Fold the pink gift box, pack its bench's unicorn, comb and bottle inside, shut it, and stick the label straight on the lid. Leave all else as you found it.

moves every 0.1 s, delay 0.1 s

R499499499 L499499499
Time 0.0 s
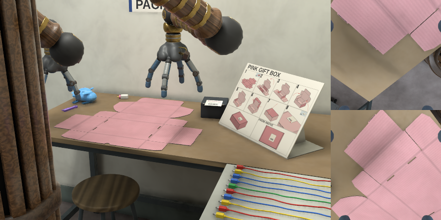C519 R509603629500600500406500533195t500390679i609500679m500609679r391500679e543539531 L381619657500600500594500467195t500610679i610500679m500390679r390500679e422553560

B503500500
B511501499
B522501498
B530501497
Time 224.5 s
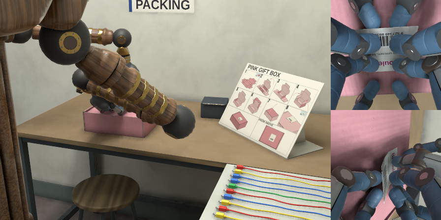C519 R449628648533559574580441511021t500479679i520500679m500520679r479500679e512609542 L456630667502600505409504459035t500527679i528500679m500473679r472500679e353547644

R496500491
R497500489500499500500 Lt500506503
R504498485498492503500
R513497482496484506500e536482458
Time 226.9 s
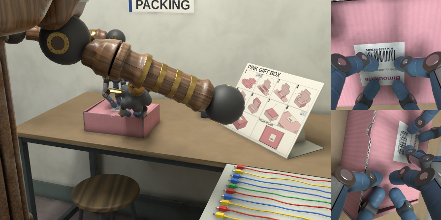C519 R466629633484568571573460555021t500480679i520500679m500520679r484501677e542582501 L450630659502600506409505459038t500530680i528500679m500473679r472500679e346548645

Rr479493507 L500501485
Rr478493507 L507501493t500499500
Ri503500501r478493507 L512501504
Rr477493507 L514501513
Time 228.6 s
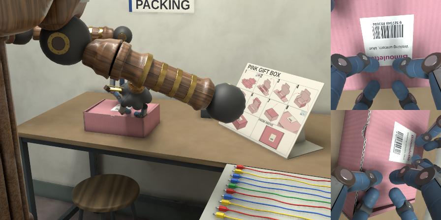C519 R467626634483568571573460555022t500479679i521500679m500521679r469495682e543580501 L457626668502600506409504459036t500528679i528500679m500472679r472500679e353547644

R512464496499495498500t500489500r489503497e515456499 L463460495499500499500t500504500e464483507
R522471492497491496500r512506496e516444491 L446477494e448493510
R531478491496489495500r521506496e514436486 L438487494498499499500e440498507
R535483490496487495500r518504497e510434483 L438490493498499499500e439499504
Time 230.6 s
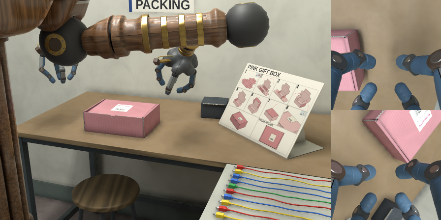C519 R506600621471583547531461587049t500466679i534500679m500535679r465500679e551527487 L387601659508600502410508457050t500535679i534500679m500465679r466500679e280538638

hold
hold
hold
hold
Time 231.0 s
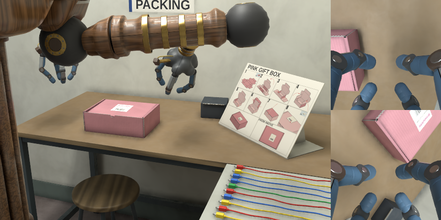C519 R506600621471583547531461587049t500466679i534500679m500535679r465500679e551527487 L387601659508600502410508457050t500535679i534500679m500465679r466500679e280538638

hold
hold
hold
hold
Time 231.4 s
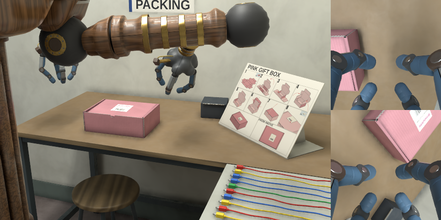C519 R506600621471583547531461587049t500466679i534500679m500535679r465500679e551527487 L387601659508600502410508457050t500535679i534500679m500465679r466500679e280538638

done
